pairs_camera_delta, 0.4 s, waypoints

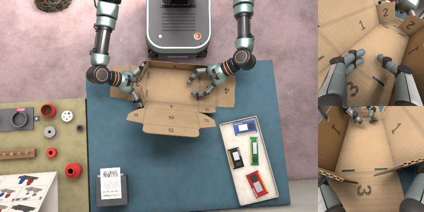R -41 -78 1313, 80 16 58, -9 98 -15, 126, tips 0 -102 125, 12 103 128, -12 102 129. L 141 -79 1299, -78 41 48, -45 -89 4, 29, tips 0 23 146, 12 -21 146, -12 -25 147. Base. Camera 2161, 0 -15 -99

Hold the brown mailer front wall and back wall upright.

R: position x=+3 y=+7 z=-1 rotation rx=+0.1 ry=-0.1 rz=-0.5 thumb thumb_x=+0 thumb_y=+0 thumb_z=+0 index index_x=+0 index_y=+0 index_z=+0 middle middle_x=+0 middle_y=+1 middle_z=-1 | L: position x=+1 y=-2 z=+11 rotation rx=+1.6 ry=+0.2 rz=+0.1 grip=-2 thumb thumb_x=+0 thumb_y=+0 thumb_z=-1 index index_x=+0 index_y=+0 index_z=+0 middle middle_x=+0 middle_y=+4 middle_z=+0 | base forward=+0 left=+0 turn_left=+0.0
